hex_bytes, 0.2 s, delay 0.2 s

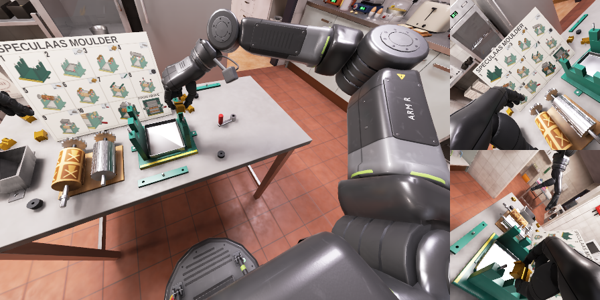R -119 291 377, -19 97 14, -92 -13 -38, 10, tips 15 29 124, 16 63 125, 7 45 63, -10 42 56, -22 42 51. L -426 249 215, 0 100 0, 23 0 -97, 96, tips 15 12 123, 21 -106 124, 4 -106 125, -13 -107 122, -28 -104 102. Base. Camera 1263, 5 80 60, 100 -6 0

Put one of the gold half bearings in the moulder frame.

8017FD80B800800800FFF800800800800800800800800800800800800800800800800800800800800800000800800800800800800800800800800800800800800800800800800
